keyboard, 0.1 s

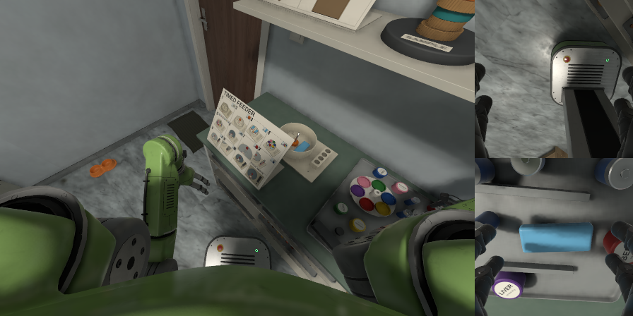R 782 658 118, 5 100 -4, 66 0 76, 111, tips 18 -63 146, 18 63 146, -18 63 147, -18 -63 147. L -197 598 236, 0 100 0, 100 0 -6, 126, tips 18 74 147, 18 -74 147, -18 -74 147, -18 74 147. Base. Camera 727, 0 85 53, 100 0 0

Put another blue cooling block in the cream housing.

R> d1 f7 w1
